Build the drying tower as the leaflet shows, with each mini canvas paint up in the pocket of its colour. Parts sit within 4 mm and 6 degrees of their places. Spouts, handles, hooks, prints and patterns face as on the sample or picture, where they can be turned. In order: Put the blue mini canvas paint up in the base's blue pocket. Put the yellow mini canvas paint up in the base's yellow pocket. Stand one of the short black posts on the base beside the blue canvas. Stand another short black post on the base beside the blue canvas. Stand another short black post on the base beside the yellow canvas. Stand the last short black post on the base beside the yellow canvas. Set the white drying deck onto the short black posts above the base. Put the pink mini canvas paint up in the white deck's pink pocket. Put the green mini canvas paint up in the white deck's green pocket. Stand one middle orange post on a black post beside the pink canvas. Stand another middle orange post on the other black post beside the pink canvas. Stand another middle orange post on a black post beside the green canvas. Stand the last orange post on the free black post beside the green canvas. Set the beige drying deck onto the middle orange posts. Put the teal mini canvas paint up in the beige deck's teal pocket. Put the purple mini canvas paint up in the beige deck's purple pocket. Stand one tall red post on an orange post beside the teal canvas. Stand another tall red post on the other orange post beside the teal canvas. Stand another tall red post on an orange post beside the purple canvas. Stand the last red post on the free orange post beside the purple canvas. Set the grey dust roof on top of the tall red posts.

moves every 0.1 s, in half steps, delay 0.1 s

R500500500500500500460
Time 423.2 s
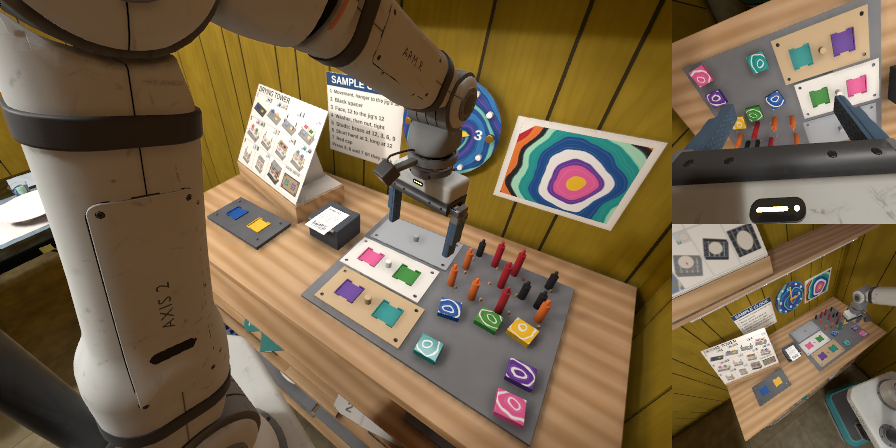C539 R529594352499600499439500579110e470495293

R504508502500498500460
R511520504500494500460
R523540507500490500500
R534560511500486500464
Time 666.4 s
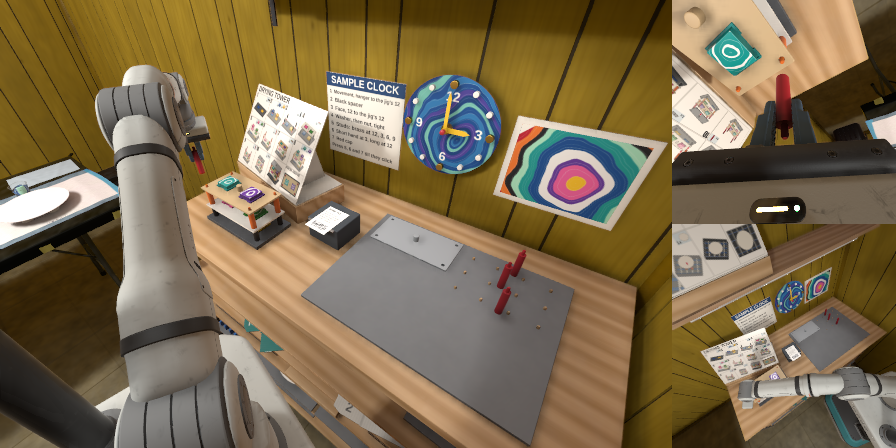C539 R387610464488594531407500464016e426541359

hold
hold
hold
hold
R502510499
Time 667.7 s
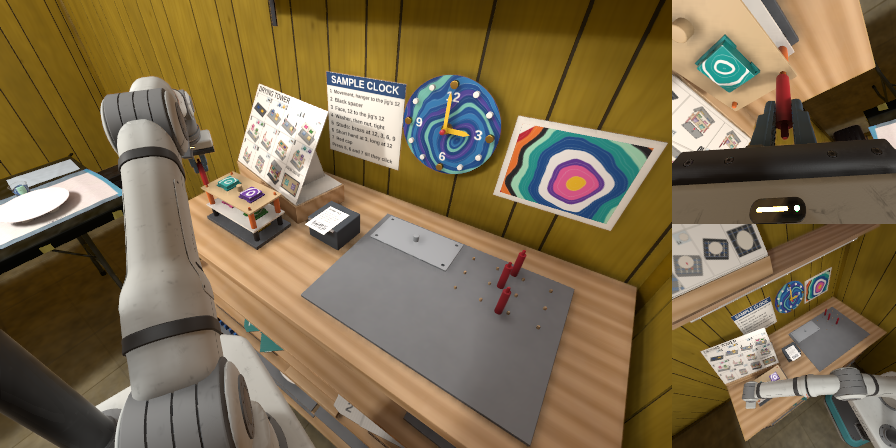C539 R388620464488594531407500464016e426543361

R500512500
R502512499
R502516499498500501500
R500520500
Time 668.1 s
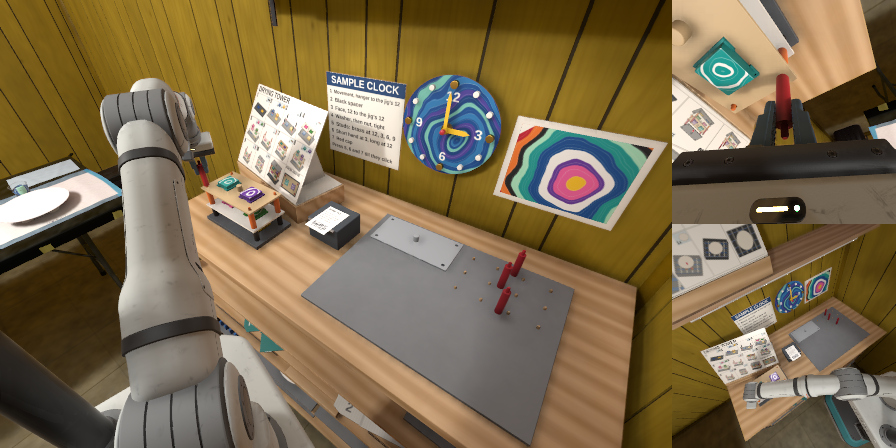C539 R388621464488594532407500464016e426543361

R500522500
R500526497
R500530497
R502532499
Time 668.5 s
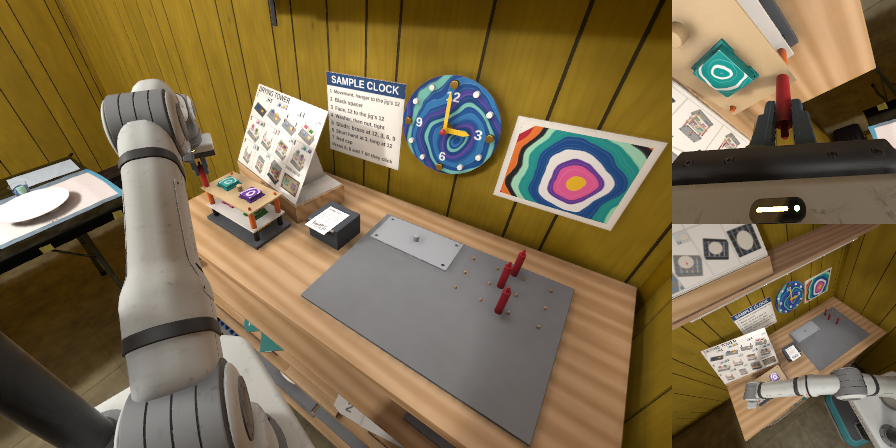C539 R388622464487594532407499464016e426543361

R500536500
R500540500
R502542499
R502546499
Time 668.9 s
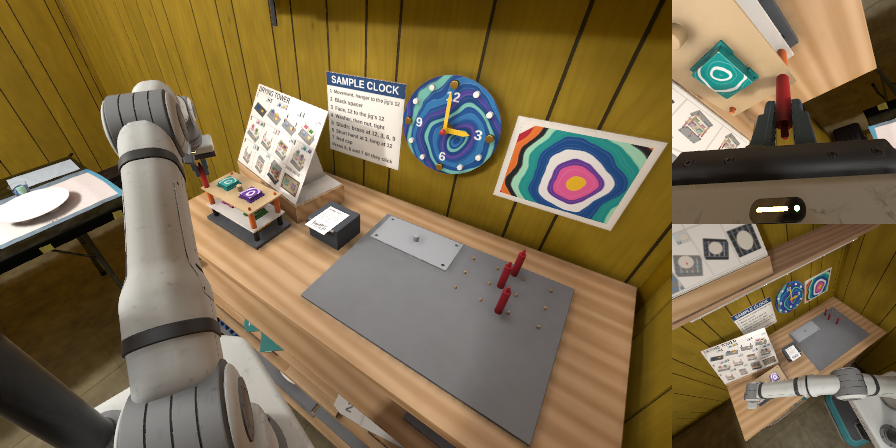C539 R387622464487594533407500464016e426544361

R500550500
R500554500
R500556500
hold
hold
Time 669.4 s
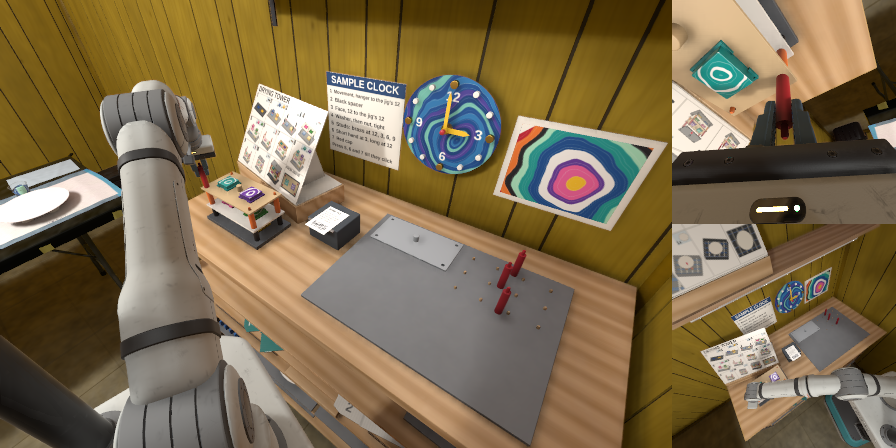C539 R387622464487593533407500464016e426544361

R502542499
R502528499
R502516499
R502506499
R502502499
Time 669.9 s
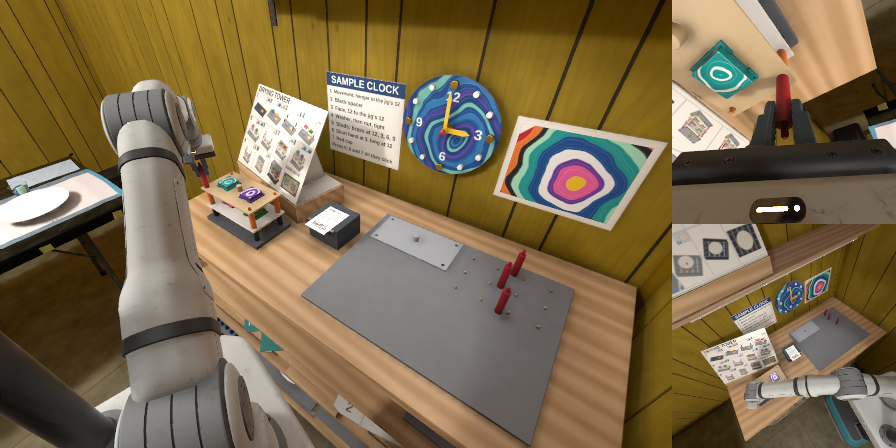C539 R387622464487594532407499464016e426544361

R502500499497500500510
R502500499500500500509
hold
R500498500
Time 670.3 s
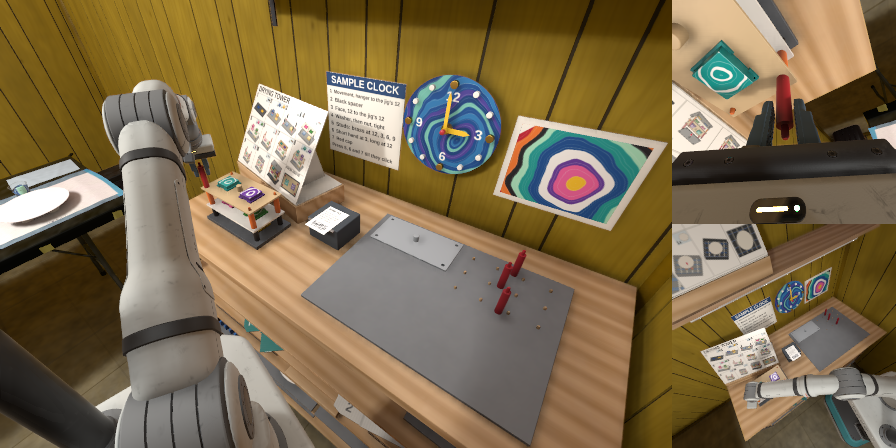C539 R388622464487594531407499464026e426543361

R500496500
R500484500
R500466500
R500440500
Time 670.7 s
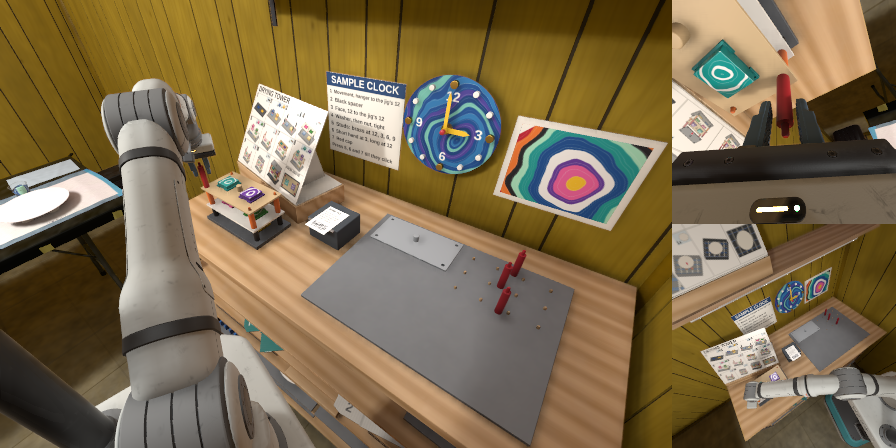C539 R388620464487594531407499464026e426542360

R506424495500500500505
R538434483
R575460469
R597484464501502502500
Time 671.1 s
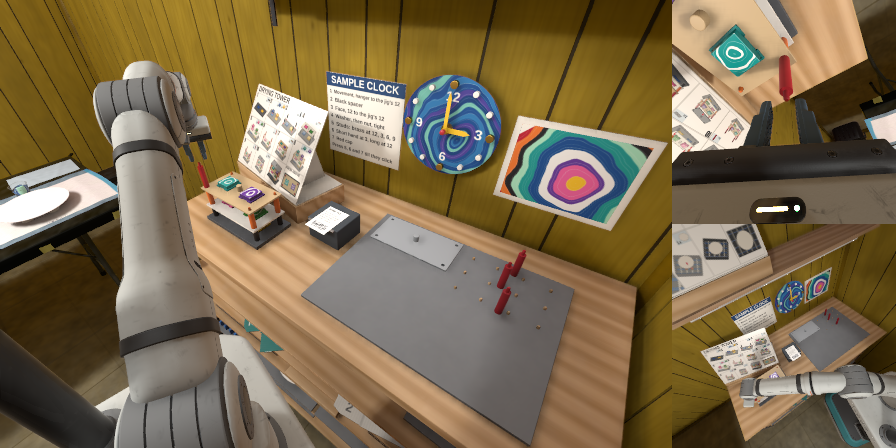C539 R393607461487594531407500464030e431533355

R601498461
R600506459503502500500
R601508461503504500500
R603508459
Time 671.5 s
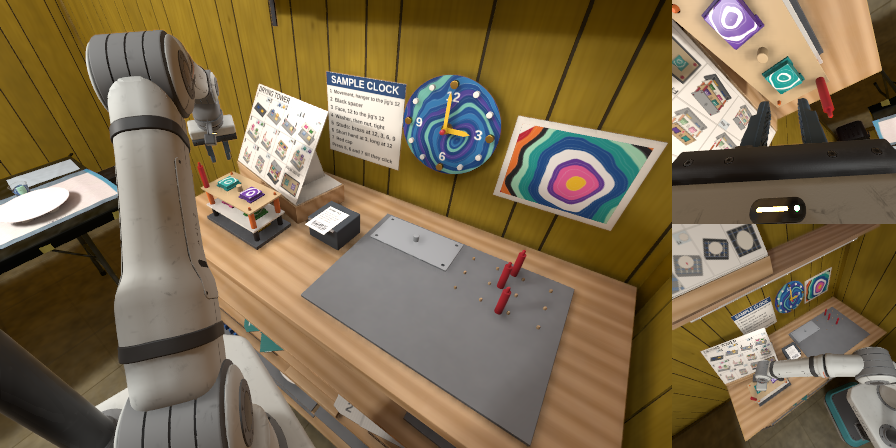C539 R414606453487593534406499465030e442520346

R601510461502502499500
R600512459503502500500
R600514459501504502500
R601514461500504500500
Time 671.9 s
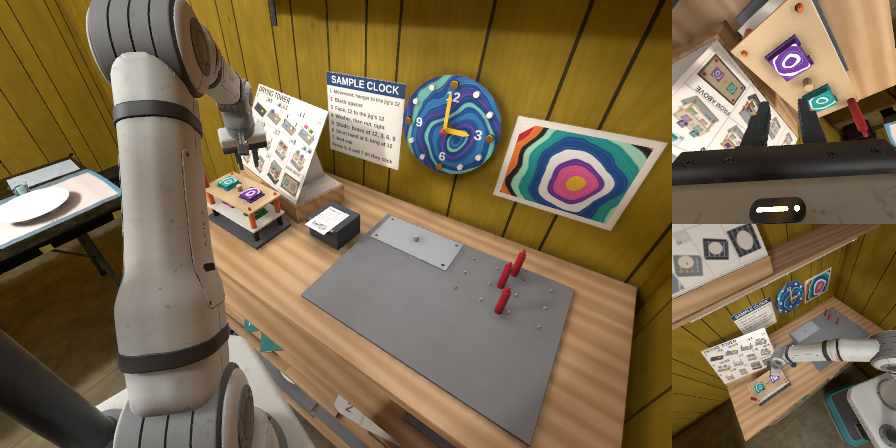C539 R436608444487593535406499467030e452513339

R600514462502504499500
R599514460
R600514459503502500500
R601516461503502500500
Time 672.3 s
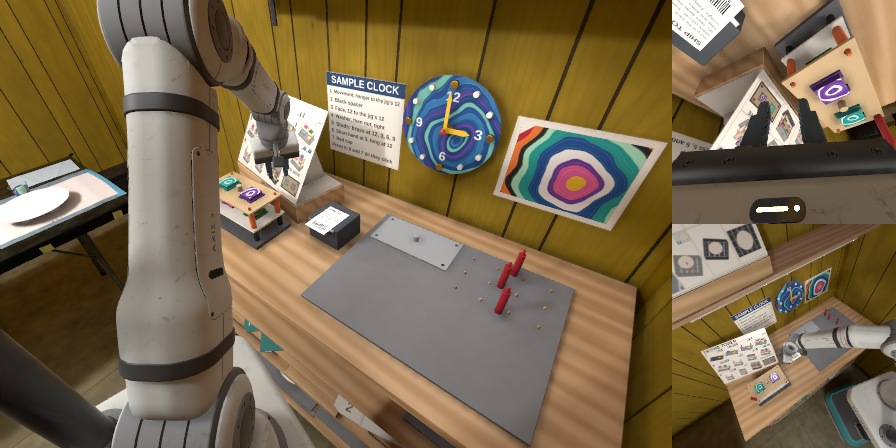C539 R457611436487592537405499469030e460510334

R601516461503504500500
R599516460
R600514459502502499500
R601514461503502500500
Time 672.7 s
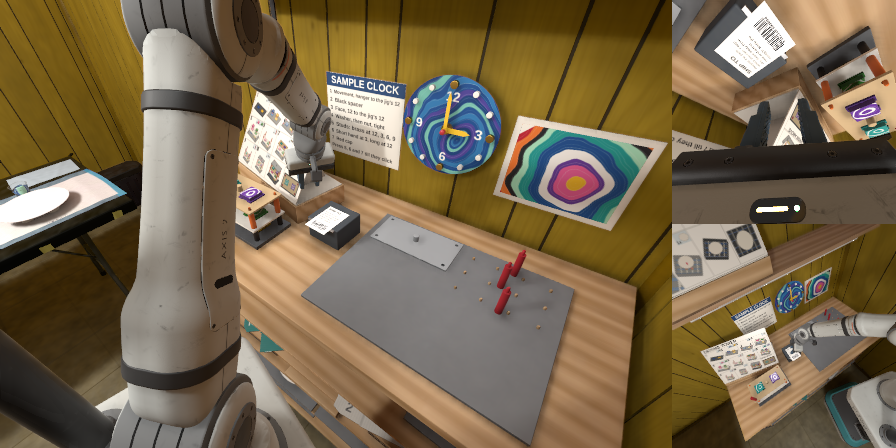C539 R479615428487591539404499471030e469508330

R601516461503504500500
R600516459
R599516460500504500500
R600514459503504500500
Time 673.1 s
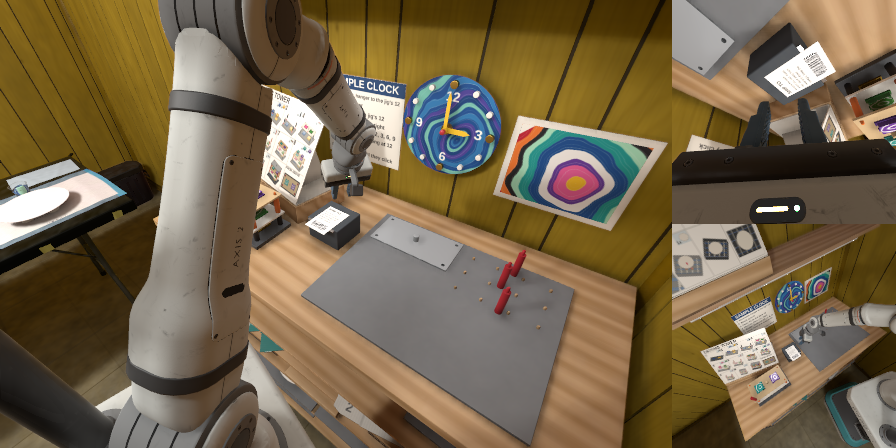C539 R500618419488590541404499473030e478509327

R600516459
R600516459502502499500
R600516462502504499500
R600514462
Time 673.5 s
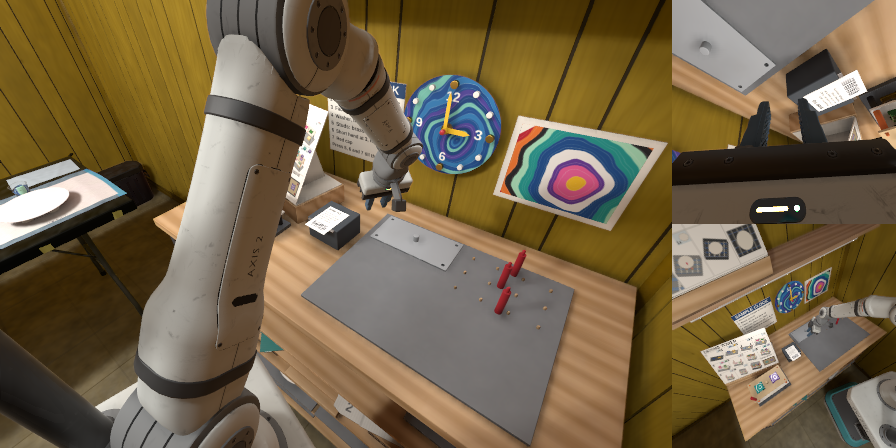C539 R522621411488590543403499475030e489511325

R600516459501502502500
R600516459503502500500
R600516459503504500500
R599516460503504500500
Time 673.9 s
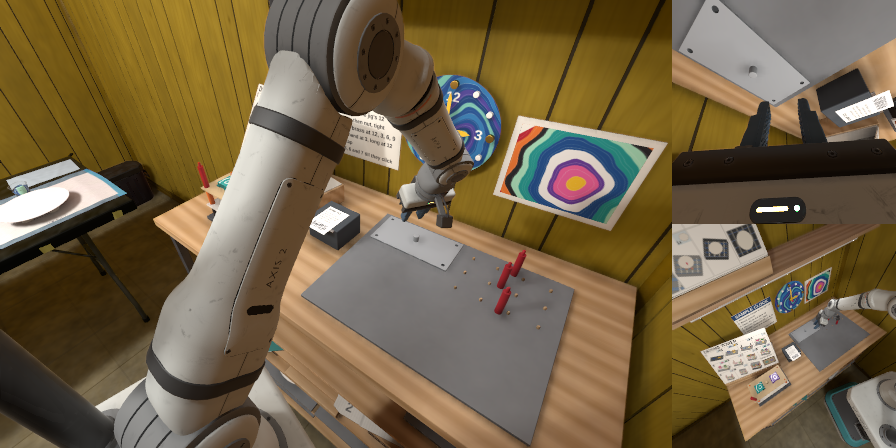C539 R543625402488589545403499477030e501516323

R599516460
R600518459502502499500
R600518459503504500500
R599520460503504500500
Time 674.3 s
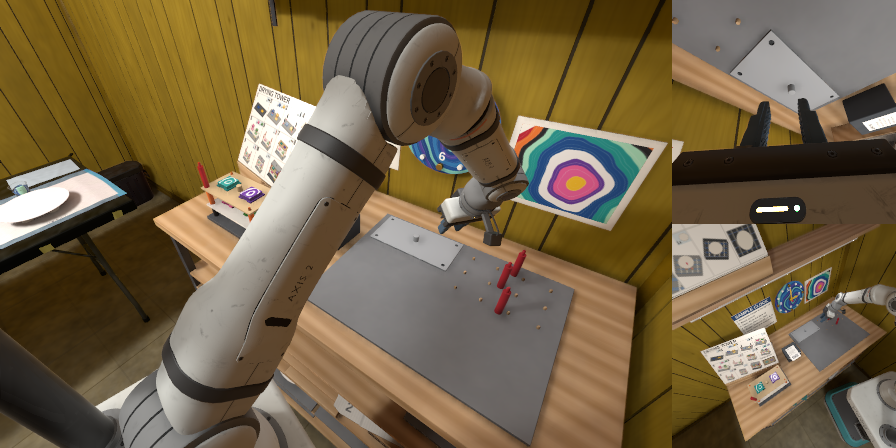C539 R565628394489588546402499478030e513523320

R597520461503504500500
R590520465
R579520468502502499500
R561520474502502499500
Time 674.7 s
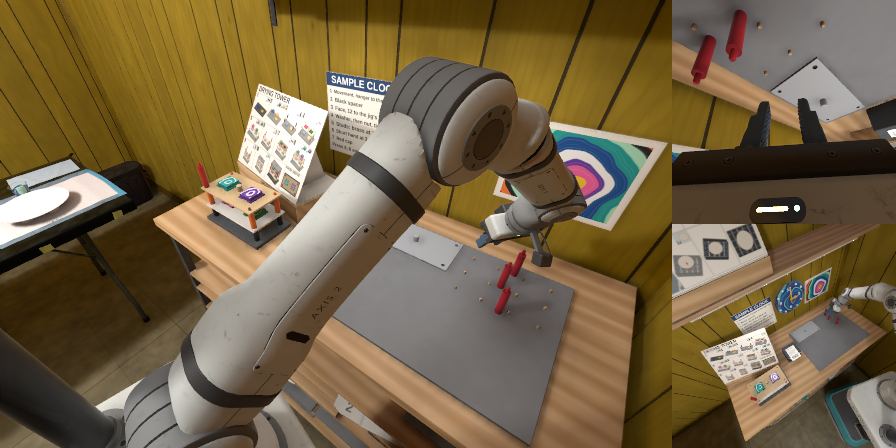C539 R585633386489587548402498480030e525532318

R546518481
R528514488
R515512493500502500500
R506506498
